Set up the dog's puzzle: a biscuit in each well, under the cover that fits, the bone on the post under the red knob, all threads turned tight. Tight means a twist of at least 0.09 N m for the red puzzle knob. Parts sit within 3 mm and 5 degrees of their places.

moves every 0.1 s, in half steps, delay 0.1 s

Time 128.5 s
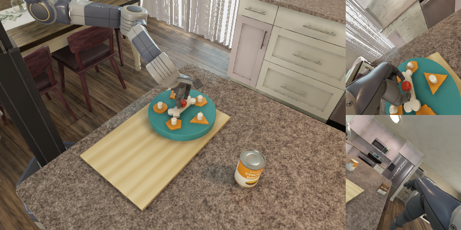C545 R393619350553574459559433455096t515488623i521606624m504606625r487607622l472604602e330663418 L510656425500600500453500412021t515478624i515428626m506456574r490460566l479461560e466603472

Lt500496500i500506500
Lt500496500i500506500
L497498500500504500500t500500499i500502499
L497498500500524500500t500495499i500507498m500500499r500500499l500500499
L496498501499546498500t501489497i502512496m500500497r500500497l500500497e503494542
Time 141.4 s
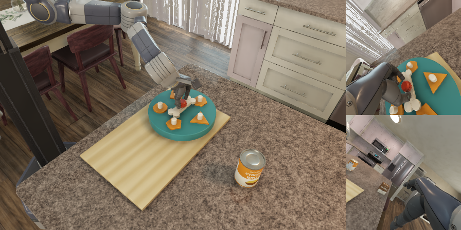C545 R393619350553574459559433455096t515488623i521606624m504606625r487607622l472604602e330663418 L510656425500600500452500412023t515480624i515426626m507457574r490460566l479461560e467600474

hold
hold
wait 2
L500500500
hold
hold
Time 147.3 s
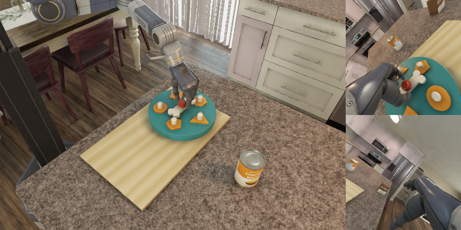C545 R393619350553574459559433455096t515488623i521606624m504606625r487607622l472604602e330663418 L510656425500600501432500573024t515480624i515426626m506457574r490460566l478461559e457598515

L497498500500422500500
L500498500500414500500
L500498500500404500500
L500498500500396500500e531504411
L498498501500394500500
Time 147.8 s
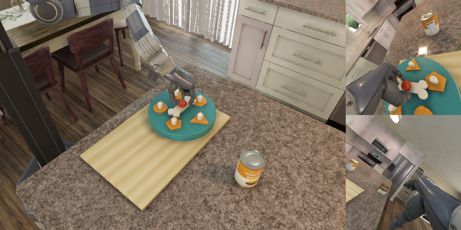C545 R393619350553574459559433455096t515488623i521606624m504606625r487607622l472604602e330663418 L510656425499600500400499500024t515480624i515426626m506457574r490460566l478461559e462596504

L497498500502394499500e520510397
L496498501503394500500
L496498501501406502500e504514407
L493500501501428502500
L496500501500456500500
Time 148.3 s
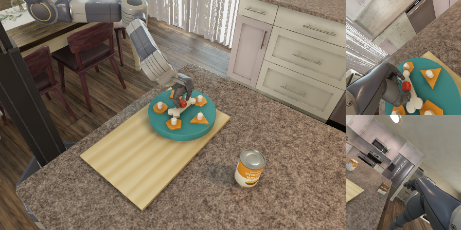C545 R393619350553574459559433455096t515488623i521606624m504606625r487607622l472604602e330663418 L510656425500600500441500419024t515480624i515426626m506457574r490460566l478461559e467599478

L496500501500482500500
hold
hold
L497498500500500500500
Lt500496500i500506499
hold
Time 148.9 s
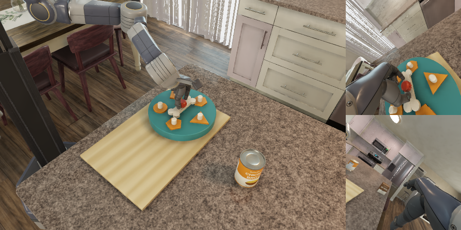C545 R393619350553574459559433455096t515488623i521606624m504606625r487607622l472604602e330663418 L510656425500600500453500412024t515480624i515426626m506457574r490460566l478461559e467600473

Lt500496500i500506500
Lt500497500i500504500
Lt500497500i500499500
Li500504499
L496498501500512500500t500491498i501510498m500500498r500500498l501500498
L497498503500532500500t501485496i502517496m500500497r500500497
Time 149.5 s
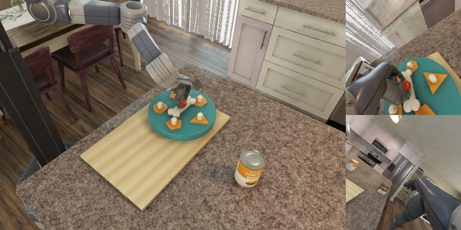C545 R393619350553574459559433455096t515488623i521606624m504606625r487607622l472604602e330663418 L510656425500600500453500412017t515476624i515431625m506457574r490460566l478461559e467600473

L497498503500554500500t501485496i502517495m500500497l501499497e502486550
L498496501500574500500t501483496i502517495m500500497r500500497
L498496501500584500500m500500497r500500497l501500498
L498498501499586498500m500500497l500500498e490486583
L497498503499582498500m500500497r500500497l500500498
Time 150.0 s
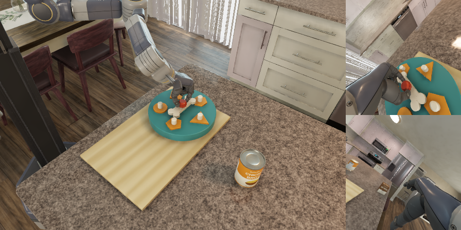C545 R393619350553574459559433455096t515488623i521606624m504606625r487607622l472604602e330663418 L510657425500600500413500451014t516474624i515434625m506457570r490460561l479460556e466598488

L497496503500580500500
L498496501500578500500t499484495m500500497r500499497l500499498e479496566
L498498501498574501500
L498496501497562500500t498484495m500500497l500499498e481498546
L498496501499546498500i503517495m500499498r499499499
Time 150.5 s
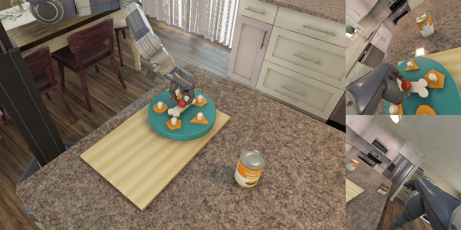C545 R393619350553574459559433455096t515488623i521606624m504606625r487607622l472604602e330663418 L510657425500600501403500525014t517474624i515433625m506457565r491459558l479459553e461596507

L498496501500528500500
L498496501498512501500
Lt497485496m500499499r500499499l500499499
L498496501
hold
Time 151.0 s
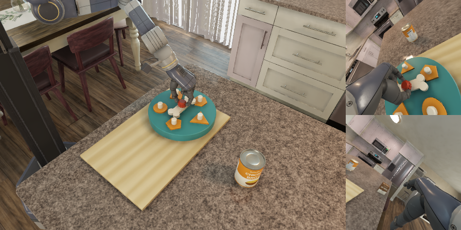C545 R393619350553574459559433455096t515488623i521606624m504606625r487607622l472604602e331663418 L510657425500600500412500548014t517474624i515433625m506455563r490458557l478459551e459596512

L498496501500516500500e500484503
L498498501500544500500
L498496501500562500500
L498496501499550498500e493512511
L498496501499524498500t495485496r500499500
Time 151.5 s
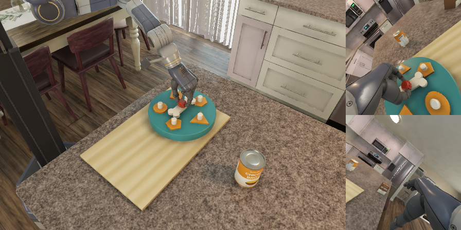C545 R393619350553574459559433455096t515488623i521606624m504606625r487607622l472604602e331663418 L510657425500600500428499570014t518473624i515433625m506455562r490458556l478458551e458595514

hold
L497496500
hold
L497496500500518500500t493485495
L497496500500544500500
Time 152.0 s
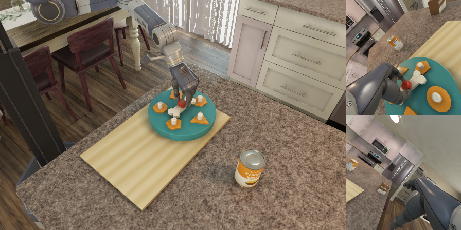C545 R393619350553574459559433455096t515488623i521606624m504606625r487607622l472604602e330663418 L510657425500600500436500577014t518474624i515433625m506455562r490457556l478458551e457596515

L497496500500542500500
L497496500499522498500
Lt489486496i503518495
L494496499500502500500
hold
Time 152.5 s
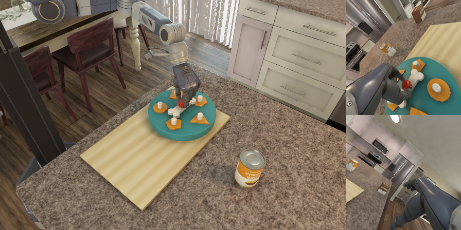C545 R393619350553574459559433455096t515488623i521606624m504606625r487607622l472604602e330663418 L510657425500600500456501590013t521473624i515434625m506455562r490457556l478458551e457601514

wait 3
L493496501
hold
hold
L494496499500498500500t493491497i503513496
L494496499500494500500t498497499i501504499
L494496499500492500500t500501500i500499500e503488497
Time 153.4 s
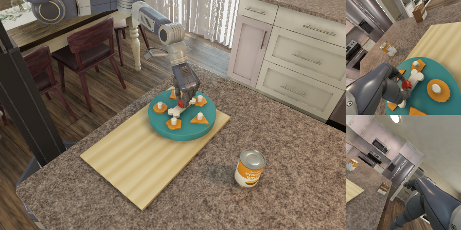C545 R393619350553574459559433455096t515488623i521606624m504606625r487607622l472604602e330663418 L510656425500600500454500589014t520473624i515433625m506455562r490457556l478458551e457600514

L494496499500490500500t500502500i500498500
L494490499t500503500i500497500
L497484503t499504500i500495500m500500501
L497472503t497512500i500488500m500501505r500500503l500501501
L496462501498498501500t496520500i500481500m500501506r500501504l501502505
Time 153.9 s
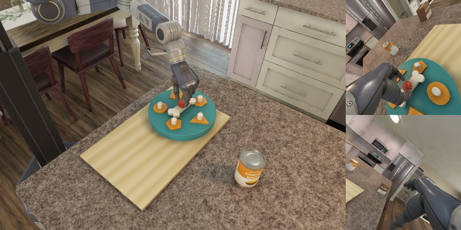C545 R393619350553574459559433455096t515488623i521606624m504606625r487607622l472604602e330663418 L509654425500600500449500586021t520477624i515428626m506455563r490457556l478458551e457598515

L491454505494488502500t496517500m500500506r500502507l501502507
L485450510490480503500m500500506l501502505e489468522
L473450514487474506500m500500505r500500503l500500503e481468533
L464456519484470505500t499501500m500501504r500500502l500500502
L459466520484468505500r500500502l500500502
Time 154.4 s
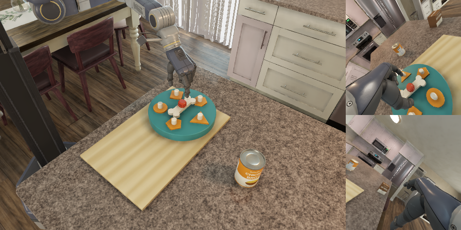C545 R393619350553574459559433455096t515488623i521606624m504606625r487607622l472604602e330663418 L505642427498600491435505576048t516496624i514410626m506456572r490459563l479460558e454591520

L454474522482470507500r500501502
L454478522484470505500
L455482521485472507500r500501501e465486536
L461486519487476506500e468490531
L467490516490482503500
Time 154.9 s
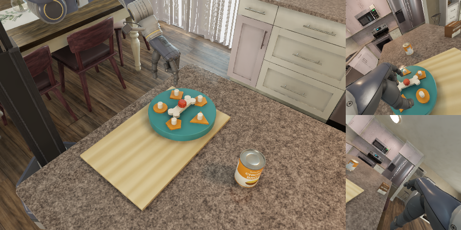C545 R393619350553574459559433455096t515488623i521606624m504606625r487607622l472604602e331663418 L494635432497597475416512554047t515496624i515410626m506457574r490460566l479461559e444587532

L475490510494488502500
L482494507497494503500
L489496506
L494498502
hold
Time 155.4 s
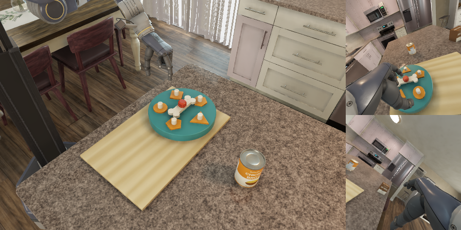C545 R393619350553574459559433455096t515488623i521606624m504606625r487607622l472604602e331663418 L489634435498595470412512546047t515496624i515410626m506457574r490460566l479461559e439587536

hold
hold
hold
hold
L498498501
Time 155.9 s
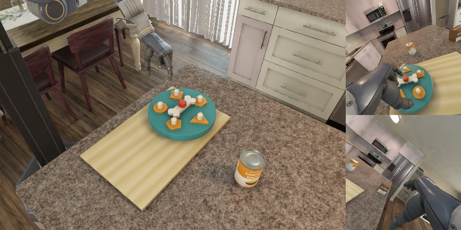C545 R393619350553574459559433455096t515488623i521606624m504606625r487607622l472604602e331663418 L489634434498596471412512546047t515496624i515410626m506457574r490460566l479461559e439587536

hold
hold
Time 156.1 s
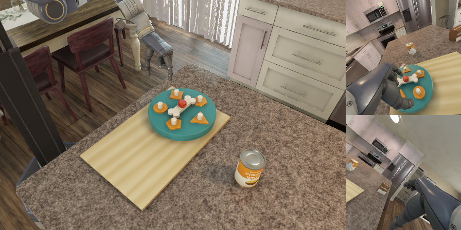C545 R393619350553574459559433455096t515488623i521606624m504606625r487607622l472604602e331663418 L489634435498596471412512546047t515496624i515410626m506457574r490460566l479461559e439587536

hold
hold
hold
hold
hold
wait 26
done
